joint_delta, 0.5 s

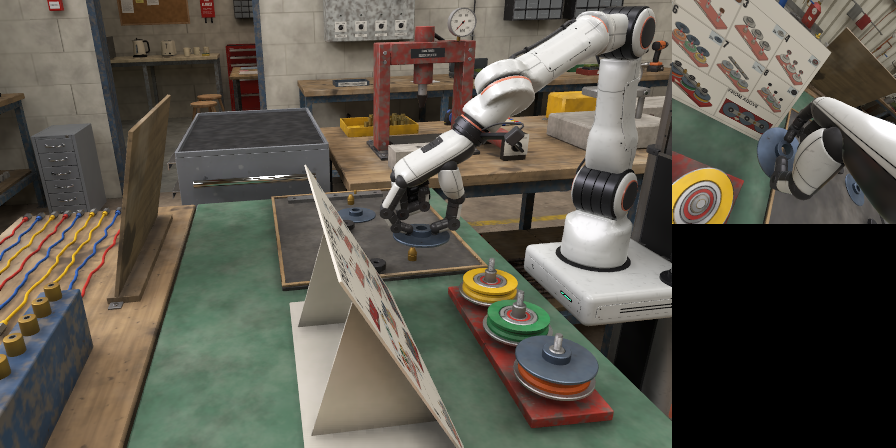R joints -31 0 106 -45 55 38, 580 231 117, 1 -1 -100, 99 -11 1, 15, tips 24 41 154, 24 92 155, 9 64 89, -14 60 79, -31 59 72. Torso joints 347. Base. Camera 854 1091 501, -12 -92 -37, -99 14 -3

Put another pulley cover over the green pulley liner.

R358537441435601576485t501508497i501492497m500499501r500500499l501500500 B500500500
